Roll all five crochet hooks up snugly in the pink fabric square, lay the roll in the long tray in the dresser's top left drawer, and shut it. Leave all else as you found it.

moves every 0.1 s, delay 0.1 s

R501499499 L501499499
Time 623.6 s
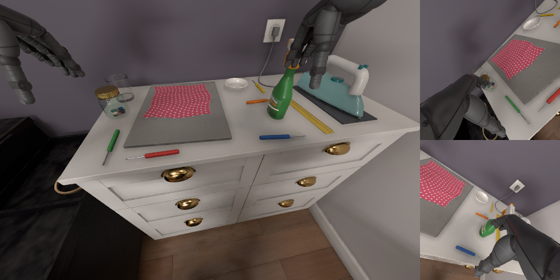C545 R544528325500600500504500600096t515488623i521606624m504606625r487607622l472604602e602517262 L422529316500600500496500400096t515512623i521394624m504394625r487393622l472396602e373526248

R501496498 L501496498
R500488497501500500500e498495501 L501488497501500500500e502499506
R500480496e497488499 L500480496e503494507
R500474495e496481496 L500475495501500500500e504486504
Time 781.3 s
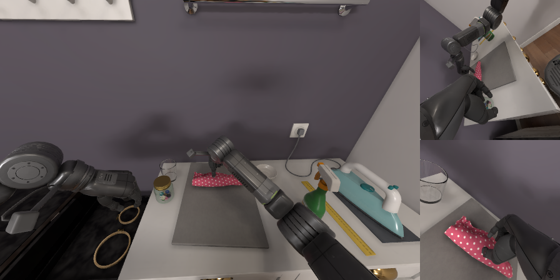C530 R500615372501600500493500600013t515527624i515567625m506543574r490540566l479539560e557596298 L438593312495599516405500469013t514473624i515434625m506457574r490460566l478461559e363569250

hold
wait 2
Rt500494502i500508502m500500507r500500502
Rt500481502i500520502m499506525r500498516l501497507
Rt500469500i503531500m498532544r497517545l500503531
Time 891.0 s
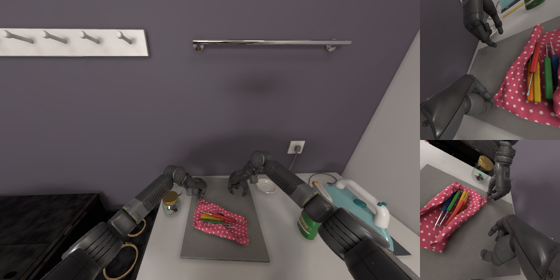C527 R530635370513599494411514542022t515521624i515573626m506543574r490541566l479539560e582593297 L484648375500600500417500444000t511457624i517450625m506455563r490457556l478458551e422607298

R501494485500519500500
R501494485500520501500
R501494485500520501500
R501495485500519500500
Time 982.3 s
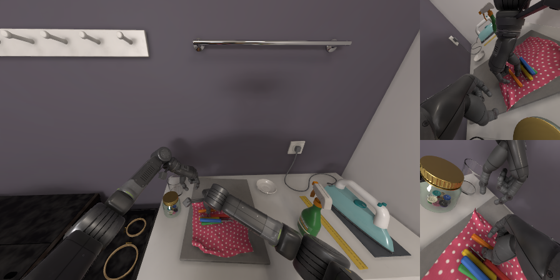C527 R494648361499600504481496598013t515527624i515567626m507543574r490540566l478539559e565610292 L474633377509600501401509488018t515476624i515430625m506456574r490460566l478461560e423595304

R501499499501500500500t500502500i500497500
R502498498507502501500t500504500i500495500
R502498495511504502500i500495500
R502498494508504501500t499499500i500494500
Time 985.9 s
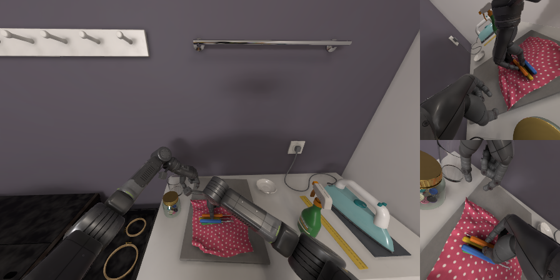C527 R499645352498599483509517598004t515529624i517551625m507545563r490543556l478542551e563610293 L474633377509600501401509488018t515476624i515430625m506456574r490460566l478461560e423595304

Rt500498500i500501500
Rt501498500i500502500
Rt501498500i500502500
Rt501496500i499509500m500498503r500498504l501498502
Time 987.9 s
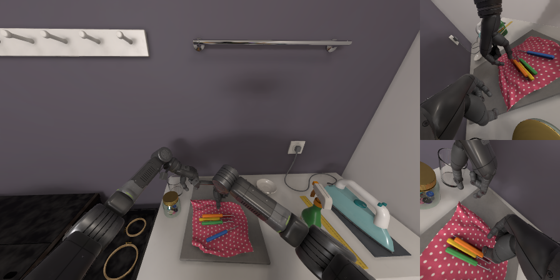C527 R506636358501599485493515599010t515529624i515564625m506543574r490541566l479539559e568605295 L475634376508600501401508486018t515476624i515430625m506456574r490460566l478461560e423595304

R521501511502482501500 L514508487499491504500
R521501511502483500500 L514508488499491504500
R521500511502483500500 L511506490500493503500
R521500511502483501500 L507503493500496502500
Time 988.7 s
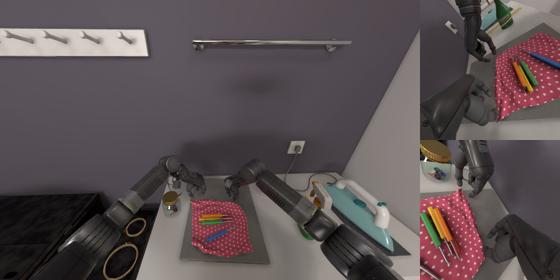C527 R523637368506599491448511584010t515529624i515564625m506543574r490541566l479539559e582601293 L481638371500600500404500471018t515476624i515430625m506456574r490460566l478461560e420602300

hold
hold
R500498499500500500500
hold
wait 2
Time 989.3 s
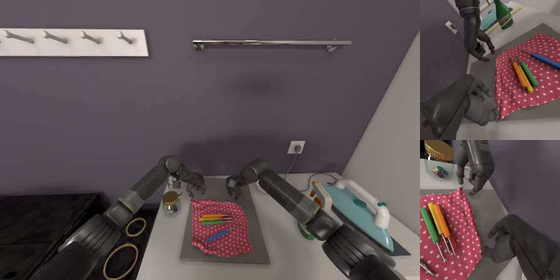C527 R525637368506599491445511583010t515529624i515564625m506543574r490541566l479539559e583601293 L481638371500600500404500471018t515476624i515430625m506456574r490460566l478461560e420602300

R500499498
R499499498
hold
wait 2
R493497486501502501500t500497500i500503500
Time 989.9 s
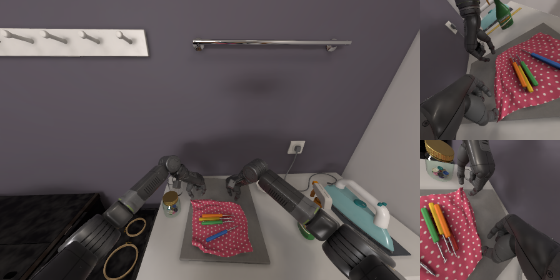C527 R524637368506599491445511583010t515529624i515564625m506543574r490541566l479539559e583601293 L481638371500600500404500471018t515476624i515430625m506456574r490460566l478461560e420602300

R486495473502505501500
R481495462502507501500
R478494458502508502500
R478496458502509502500
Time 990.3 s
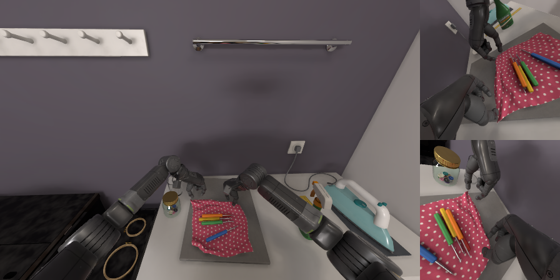C527 R519636359504600493450508586014t515526624i515567625m506544574r490541566l479539559e585604289 L481638371500600500404500471018t515476624i515430625m506456574r490460566l478461560e420602300

R478500459502509501500
R479505461503508501500
R480509462503508502500e495516490
R484514468502507501500e495515489
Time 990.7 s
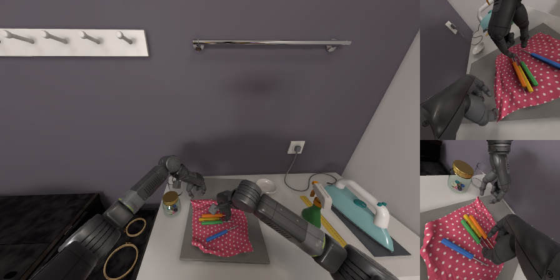C527 R510636342501600497461503592014t515526624i515567625m506544574r490541566l479539559e585611285 L481638371500600500404500471018t515476624i515430625m506456574r490460566l478461560e420602300

R489517475502505500500
R494517485
R498516493
R500513498
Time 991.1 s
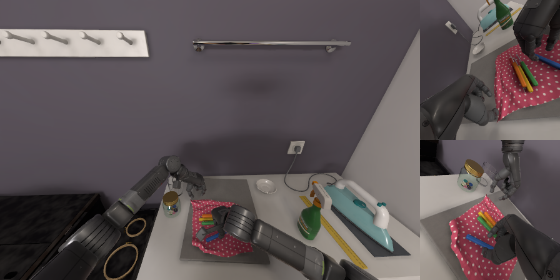C527 R505643331500600501469499595014t515526624i515567625m506544574r490541566l479539559e583618280 L481638371500600500404500471018t515476624i515430625m506456574r490460566l478461560e421602300

R501510499
R500505499
R500501499
hold
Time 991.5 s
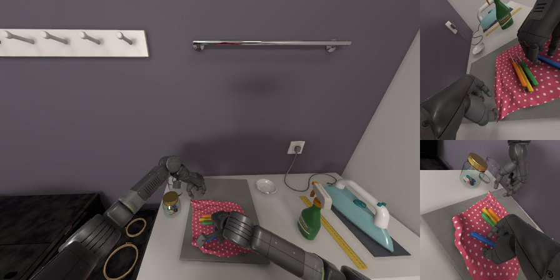C527 R505648331500600500469500595014t515526624i515567625m506544574r490541566l479539559e584619278 L481638371500600500404500471018t515476624i515430625m506456574r490460566l478461560e421602300

hold
Rt500506500i500495500
hold
Rt500505500i500495500
Rt500504500i500494500
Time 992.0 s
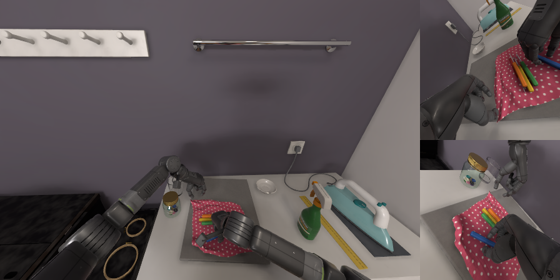C527 R505648331500600500468500595008t515530624i515563626m506543574r490541566l479539559e584619278 L481638371500600500404500471018t515476624i515430625m506456574r490460566l478461560e420602300

Rt500504500i501495500
Rt500504500i501494500
Rt500502500i500499500
Rt501505499i501493498
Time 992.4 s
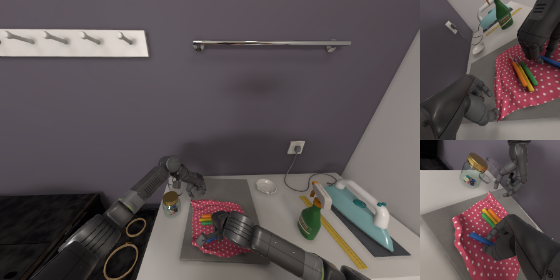C527 R505648331500600500468500595002t515534625i516559626m506543574r490541566l479539559e584619278 L481638371500600500404500471018t515476624i515430625m506456574r490460566l478461560e420602300

Rt501510496i502488495m500500497r500500497l500501498
Rt501514495i502485494l501500497
Rm500500497r500500497l501501497
Rt501514495i502486495m500500497r500500497l501501498
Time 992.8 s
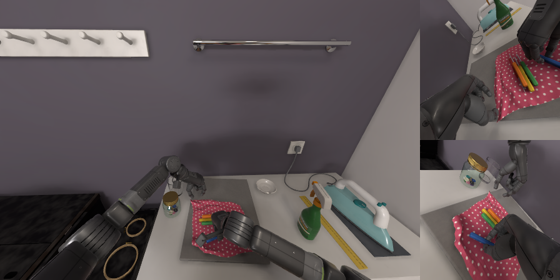C527 R505648331500600500468500595000t515535624i516556625m506544572r490541564l479539558e584619278 L481638371500600500404500471018t515476624i515430625m506456574r490460566l478461560e420602300

Rm500500497r500500497l501500498
Rm500500497r500500497l500500498
hold
Rm500500497r500501497l500500498
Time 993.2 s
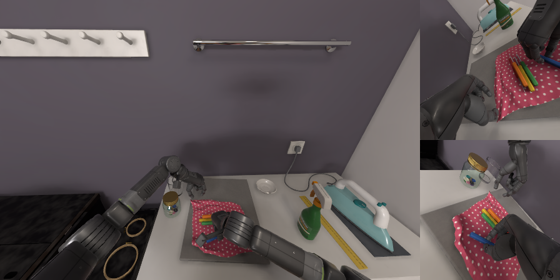C527 R505648331500600500468500595000t515536624i516557625m507544568r490540560l479540554e584619278 L481638371500600500404500471018t515476624i515430625m506456574r490460566l478461560e420602300

R500496499500501501500
R500492499501502501500m500500497r500501498l500501498
R499492500505503501500
R497494501509506501500m500501498r499501498
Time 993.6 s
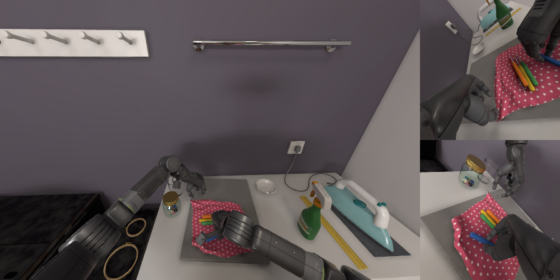C527 R505646331499600502470498595000t515536624i516557625m507544565r490541557l479540552e583619278 L481638371500600500404500471018t515476624i515430625m506456574r490460566l478461560e420602300

R496497501511509502500
R496497501513511503500m500501498r499501499l500501499
R496497501514511503500
R496498501515511503500
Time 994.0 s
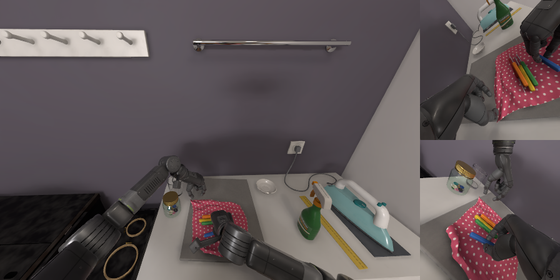C527 R503645333497598519484481597000t515536624i516557625m507545563r490542556l478542551e581623275 L481638371500600500404500471018t515476624i515430625m506456574r490460566l478461560e421602300

R495499502515511502500e488510494
R494500503514511501500
R494501504512510500500
R495501503509508500500
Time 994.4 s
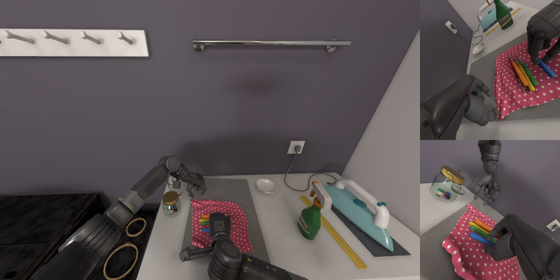C527 R500645335500592539500461592000t515536624i516557625m507545562r489543556l478542551e576627272 L481638371500600500404500471018t515476624i515430625m506456574r490460566l478461560e420602300

R497500501505504500500
R499500500502502500500
hold
R501499499
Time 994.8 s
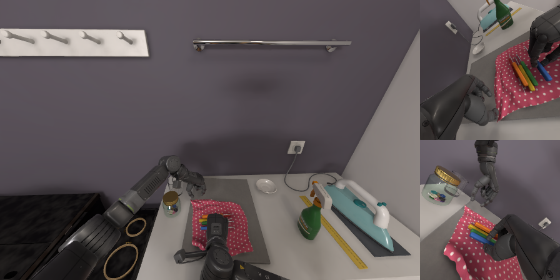C527 R499645336502589545506455589000t515536624i516557625m507545562r489543556l478542551e573629271 L481638371500600500404500471018t515476624i515430625m506456574r490460566l478461560e421602300

hold
R501499502500499500500
R501500507500498500500
R501501509500497500500
R500502508
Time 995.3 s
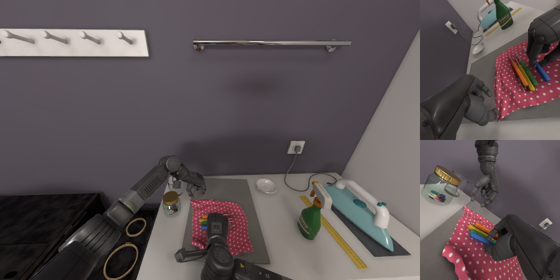C527 R500645337502589545504455589000t515536624i516557625m507545562r489543556l478542551e573629272 L481638371500600500404500471018t515476624i515430625m506456574r490460566l478461560e421602301

R500502505501499500500
hold
hold
hold
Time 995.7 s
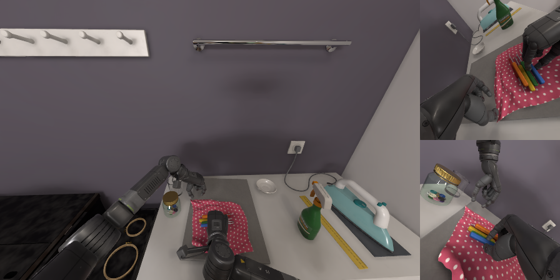C527 R500646340501589546502454589000t515536624i516557625m507545562r489543556l478542551e574628272 L481638371500600500404500471018t515476624i515430625m506456574r490460566l478461560e421602300

Rt500507498i501493498
R500498500499500499500t499500500i500499500
Rt500499500i500501500
R500498501500501500500t500498500i500501500
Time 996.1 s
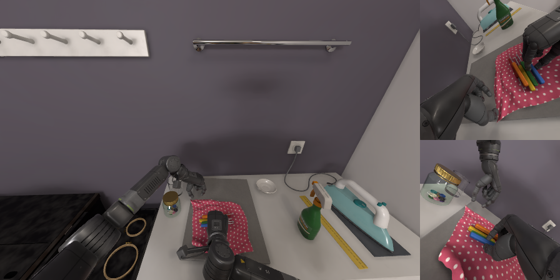C527 R500646340501589545502455589002t515535624i516558626m507545562r489543556l478542551e573628272 L481638371500600500404500471018t515476624i515430625m506456574r490460566l478461560e421602300

Rt501498500i500502500
R500497500t501498500i500503500
R501493498500499500500t500497500
R502488498499498500500t500498500i499504500m500500502r500499502l500499501
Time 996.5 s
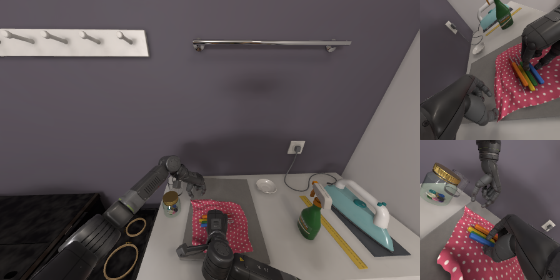C527 R500646340502589545503455589006t515532624i516560626m507545562r489543556l478542551e573628273 L481638371500600500404500471018t515476624i515430625m506456574r490460566l478461560e421602300

R505483501495496500500t500499500m500500504r500499504l500500503e507490510
R508480505491494500500m500499504l500499503e511485514
R513481512488492499500m500499507r500499506l501498506e515481516
R517485517486490499500m500500505e518478516
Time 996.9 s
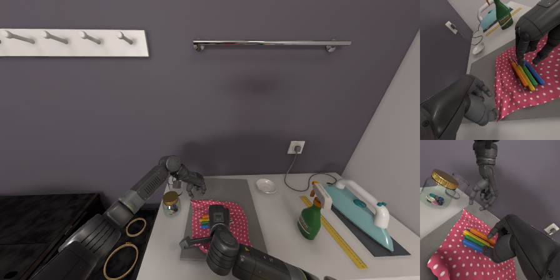C527 R501640341499592539498461592009t515530624i515564626m507545566r490541559l478541553e576625276 L481638371500600500404500471018t515476624i515430625m506456574r490460566l478461560e421602301

R521489522486490498500m499501504r500499505l500500503
R523492524486490498500m499500502r500500502l501500502
R524495527486490498500m500500502r500500502
R525498529486491498500
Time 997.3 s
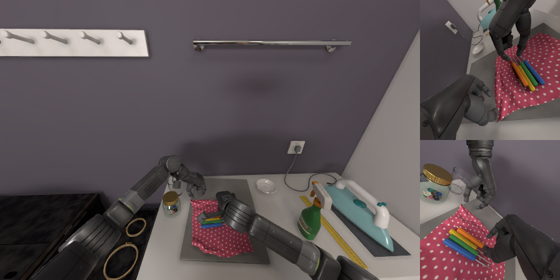C527 R509636350498598518483482597009t515530624i515564626m506545571r490540565l478540558e583615283 L481638371500600500404500471018t515476624i515430625m506456574r490460566l478461560e420602300

R524502530487492498500m500500502
R523504531489494498500
R519505527492495498500m500499501
R514504520494496498500m500499501
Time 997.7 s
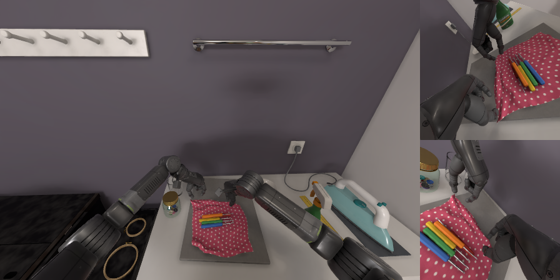C527 R520637362501600499471501596009t515530624i515564626m506544573r490540566l479539559e585606289 L481638371500600500404500471018t515476624i515430625m506456574r490460566l478461560e420602300

R508502510
hold
hold
hold
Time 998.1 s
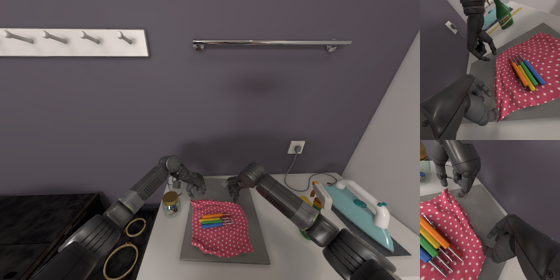C527 R524638368502600493468507594009t515530624i515564626m506543574r490540566l479539559e583603291 L481638371500600500404500471018t515476624i515430625m506456574r490460566l478461560e420602300

R500500500500495500500t500498500i500502499 Lt500503500i500498500
R499502501500489500500t500494500i500505499
R499502502500485501500i500505500 Lt500502500i500498500
R500502501501482501500
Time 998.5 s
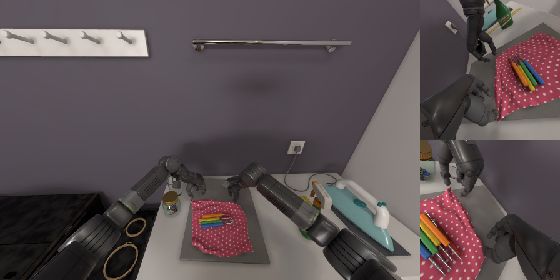C527 R524638368503600493460507592012t515528624i515566625m506543574r490540566l479539559e583603291 L481638371500600500404500471021t515478624i515429625m506456574r490460566l478461560e420602300

R500502501501481501500
R499502502501481500500
R499502502501481500500
R499502502500481501500
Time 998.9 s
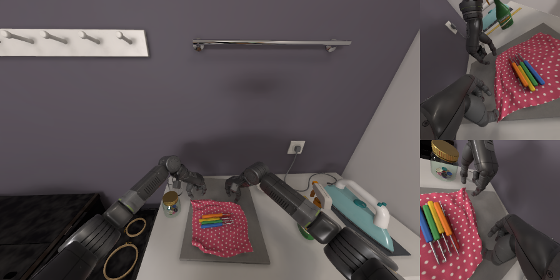C527 R524640369503600495440506580017t515524624i515569626m506543574r490540566l479539559e584602292 L481638371500600500404500471022t515479624i515428625m506456574r490460566l478461560e420602300

R500503502500481501500
R499503502501481501500
R499502502501481501500
R500502502501481500500
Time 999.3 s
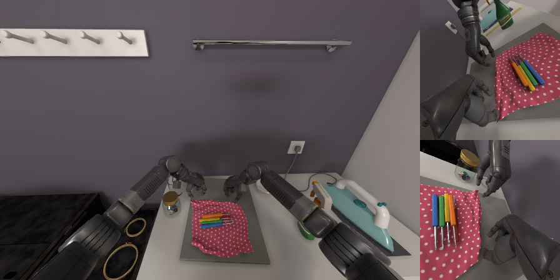C527 R524642370504600496420505559017t515524624i515569626m506543574r490540566l479539559e581600294 L481638371500600500404500471022t515479624i515428625m506456574r490460566l478461560e420602300

R500502502501481500500
R499503501500481500500 L500500499
R499505501500483501500 L501504501500505500500
R500508499501486501500 L503510502500510500500
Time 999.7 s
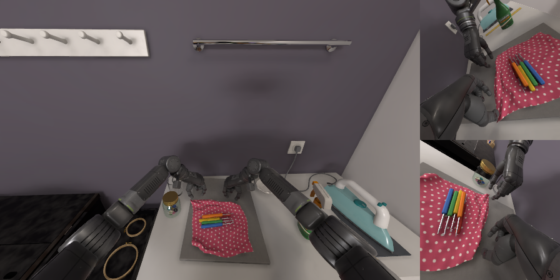C527 R523643372504600498405504531017t515524624i515569626m506543574r490540566l479539559e575598297 L481638371500600500404500471022t515479624i515428625m506456574r490460566l478461560e420602300

R500510497501490500500 L505513503500514500500
R500509496500493500500 L506515503500515501500
R500505493 L504512501500511501500
R500501491500499500500 L502510499500505500500
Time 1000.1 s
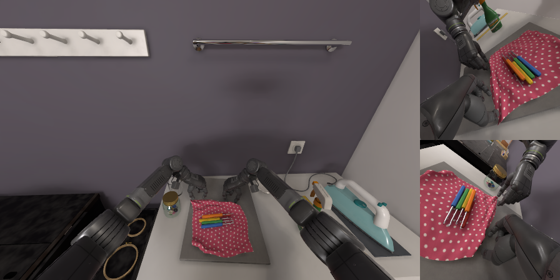C527 R523648371503600499401503515017t515524624i515569626m506543574r490540566l479539559e571597299 L483644373500600500401500490022t515479624i515428625m506456574r490460566l478461560e428599303

R500501491 L500508499
R499501492 L500507499
R500501495 L500504499
R500501498i500501500
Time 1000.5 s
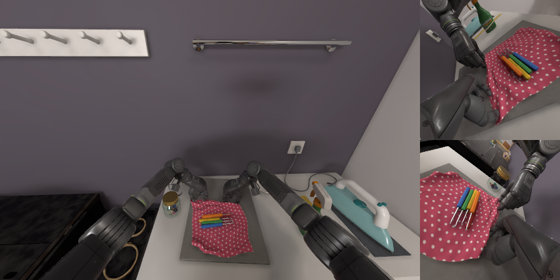C527 R523648369503600499401503514017t515524624i515569626m506543574r490540566l479539559e573599297 L483648373500600500400500494022t515479624i515428625m506456574r490460566l478461560e430600303

hold
hold
R500500501
R501500503
R501500505i499502500
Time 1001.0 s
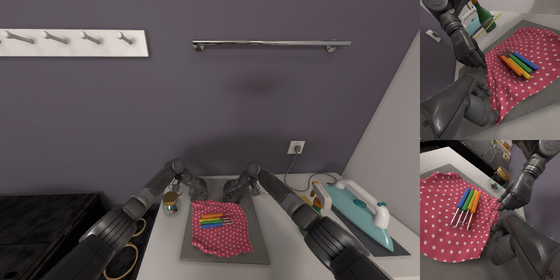C527 R523648369503600499401503514017t515524624i515568625m506543574r490540566l479539559e573599297 L483648373500600500400500494022t515479624i515428625m506456574r490460566l478461560e430600304

R500500505
R500500505 Lt501500501
R500500504
Li500499501
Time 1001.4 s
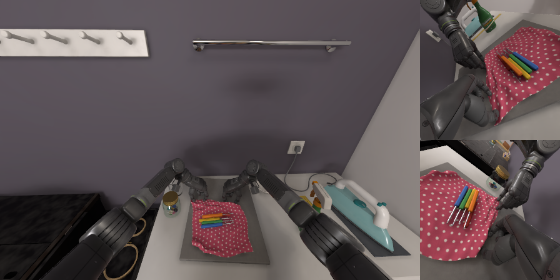C527 R523648371503600499401503514017t515524624i515569625m506543574r490540566l479539559e571598299 L483648373500600500400500494022t515479624i515428625m506456574r490460566l478461560e430600304

Lt501500500
hold
hold
R501495499501500501500i499502501 L499501499i500499500
R501490497501500502500 Li500499499
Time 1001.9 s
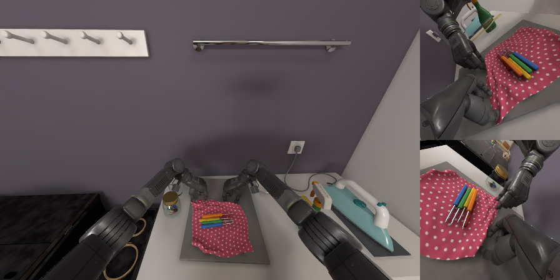C527 R523648371503600499401503514017t515524624i515569625m506543574r490540566l479539559e570597299 L483648373500600500400500494022t515479625i515428626m506456574r490460566l478461560e431600304

R500489493501500503500
R500494490i500499499e513504494
R500499489500500502500e512505493 Lt500500499
R500502489500500502500e509506494
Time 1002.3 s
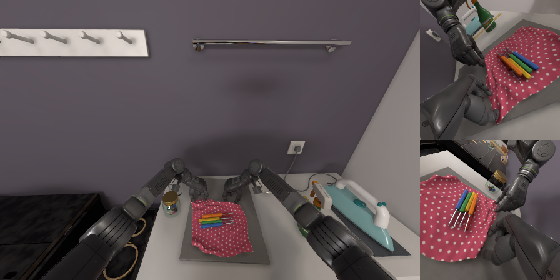C527 R523645369500600501401500514017t515524624i515570625m506543574r490540566l479539559e574599297 L483648373500600500400500494022t516479625i515427625m506456574r490460566l478461560e430599304

R499504492
R499505496t501503500i501497500 Lt500497500i500502500
R499505498t500508499i501493499m500500498r500500498l500500499 Lt500491499i501507499m500500498r500500498l501500498
R500505499t501512497i502488497m500500497r500500497l500500497 Lt500486498i501512498m500500497r500500497
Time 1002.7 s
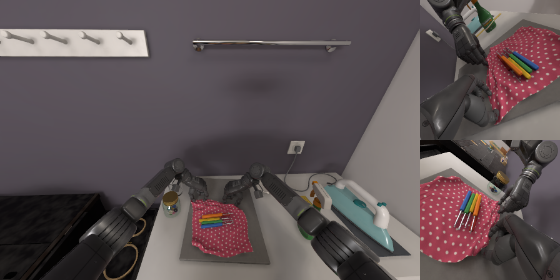C527 R523648366498600500401498514015t515526624i515568625m506543574r490540566l479539559e577601295 L483648373500600500400500494020t516477624i515428625m506456574r490460566l478461560e430600304

R500503499t501509498i501492498m500500497 Li501511498m500500497r500500497l501500497
Rt500503500i500497500m500500497r500500497l501501497 Lt500495499i500505499m500500497r500500497
Rt499489503i498511503m500500502r500500502l500500502 Li500500501m500500497r500500497l501500497
Rt499486503i498513503m500500502r500500502l500499503 Lt500502501i500498501m500500497r500500497
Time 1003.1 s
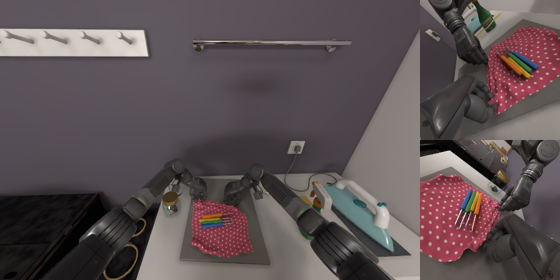C527 R523649366498600500401498514002t516535622i516560624m506543570r490540562l479540556e577602295 L483649373500600500400500494004t516466622i516438623m507456570r490460562l479461556e430600303

Rt499485502i498513502m500500502 Lt500503501m500500497l500500498
Rt499489501m500500502r500500502 Li499497501m500500499r500499499l499499499
Rt499491500 Lt500502501m500500501r500499501l500499501
Ri500502500r500500501 Lt500502501m500500503l500500502
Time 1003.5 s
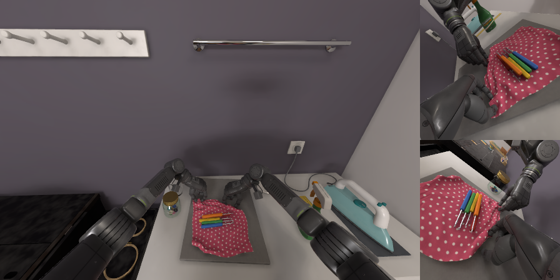C527 R522649366498600500401498514020t515523625i514573626m507543574r490540566l478539559e577601295 L483649373500600500400500494007t515468623i516437624m507456567r490459560l478460554e431600304

Rt500495500i500500499 Lr500500502
Rt500498501 Lm500500503r500500502l500501502
Rt500499501i500499500
Rt500500501i500497500 Lm500500502r500500502
Rt500501500i500496500 Li500498501l501500501
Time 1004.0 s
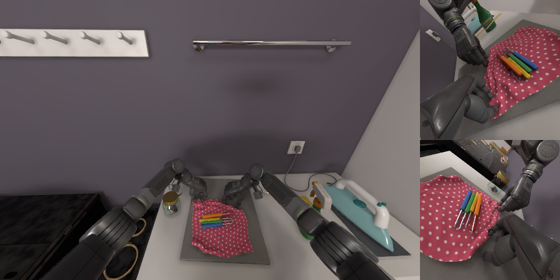C527 R522648366498600500401498514023t515520625i514573625m507543574r490540566l478539559e577601295 L483649373500600500400500494008t515469624i516436624m507456571r490459563l478461557e431600304

Rt500501500
Rt500502500 Lm500500501
Rt500503500
Ri500499500
Rt500504500 Lr500500501
Rt501504499
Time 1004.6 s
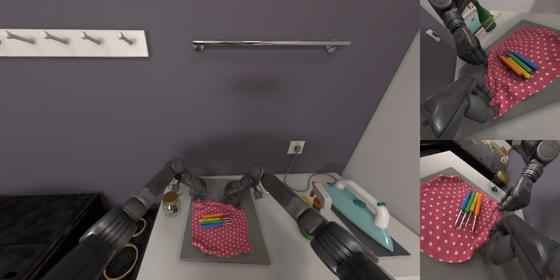C527 R523648366499600500401498514020t515522625i515570625m507543574r490540566l478539559e577601295 L483649373500600500400500494008t515469624i516437625m507456572r491459564l479461558e430600304

R499501499500500500500t501504499 Ll500500501
R498501499500500497500t501505499
R498501500499500495500
R500501501t500501500
R502501503t499499500i500501500
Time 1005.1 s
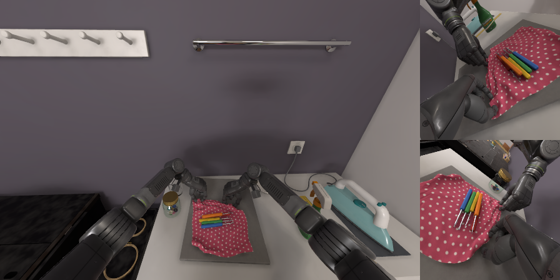C527 R522648367503600500401503514014t516526624i515568625m507543574r490540566l478539559e576600296 L483649373500600500400500494008t515469624i516437625m507456572r491459565l479461559e431600304

R504501506i500502500 Li499498500
R504501508t500499500
R504501508
R504501508i499502501
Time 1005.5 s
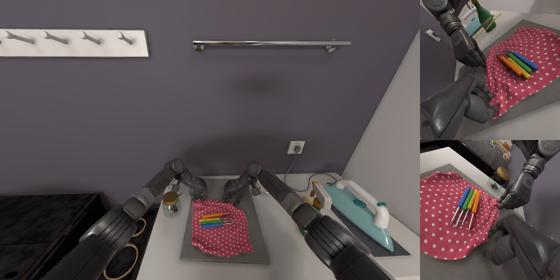C527 R523648369503600499401503514016t515525624i516569625m507543574r490540566l478539559e573599298 L483649373500600500400500494008t515469624i515436625m507456572r491459565l479461559e431600304

R504501508
R503501507
R503502506
R503502504
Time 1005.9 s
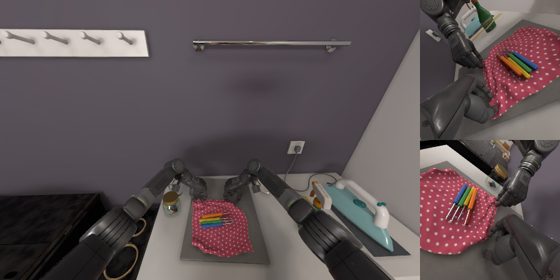C527 R524648373503600499401503514016t515525624i515569626m507543574r490540566l478539559e570596300 L483649373500600500400500494008t515469624i515436625m507456572r491459565l479461559e431600304

R502502502
hold
hold
R501501499501507498500
